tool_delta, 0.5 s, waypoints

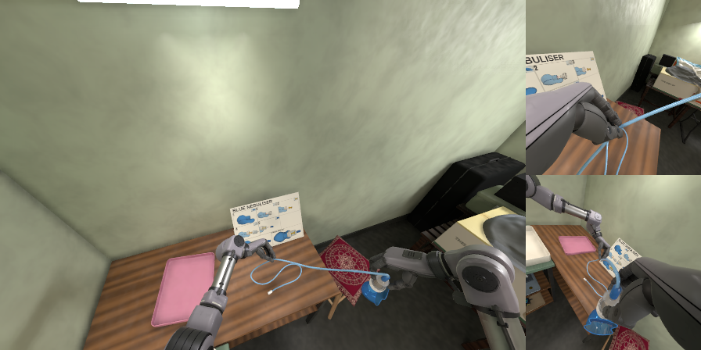R 361 575 200, -14 98 -15, -70 1 71, 27, tips 15 29 124, 23 72 125, 5 71 125, -12 43 56, -28 40 51. L 42 792 371, 67 68 -31, -41 -1 -91, 1, tips 15 -36 126, 21 -52 126, 5 -51 127, -11 -47 121, -28 -48 109. Base. Head 6 40. Camera 1028, 0 64 77, 100 0 0

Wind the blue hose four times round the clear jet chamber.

R604493522502543494486t506541480i498476492m500477490r500499500l500499500 L499501487506504502499t502479492i499510496m500508495r500500500l500499500 B500500500 E499500
